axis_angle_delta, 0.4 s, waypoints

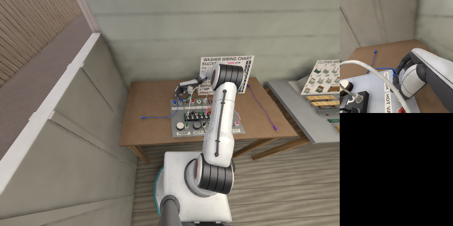R 596 72 52, -56 30 -77, 42 91 5, 1, tips 24 49 154, 26 78 157, 9 64 89, -15 62 79, -32 59 72. Base. Head 0 56. Camera 12 156 751, 55 0 -83, 0 -100 0

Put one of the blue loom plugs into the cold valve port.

position: -0.3 -0.1 -1.7; rotation: -0.52 0.67 0.53 0.1; gripper: 0.0; thumb: 0.4 2.6 -1.4; index: 0.5 -2.5 -1.6; middle: 0.0 0.0 -0.1; ring: 0.0 0.1 -0.1; little: 0.1 0.0 0.0
base: 0.0 0.0 0.0
